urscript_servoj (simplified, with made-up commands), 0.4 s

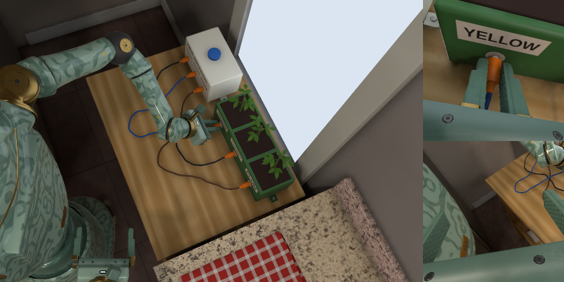R joints 23 37 -14 139 -102 86 -49, 294 -68 346, -11 95 -30, 99 6 -16, 110. L joints 72 46 -111 89 27 -71 -45, 576 363 49, 71 36 -61, 44 -90 -1, 15. Torso joints 360. Base. Camera 458 -247 1460, 7 36 -93, 100 3 9
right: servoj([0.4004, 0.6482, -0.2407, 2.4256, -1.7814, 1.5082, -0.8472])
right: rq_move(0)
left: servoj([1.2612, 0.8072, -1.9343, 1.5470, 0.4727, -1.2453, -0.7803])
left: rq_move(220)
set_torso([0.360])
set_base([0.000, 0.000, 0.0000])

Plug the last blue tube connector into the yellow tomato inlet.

right: servoj([0.4046, 0.6464, -0.2454, 2.4189, -1.7826, 1.5089, -0.8492])
left: servoj([1.2625, 0.7879, -1.9309, 1.4796, 0.4399, -1.2011, -0.7893])
left: rq_move(255)
set_base([0.000, 0.000, -0.0003])
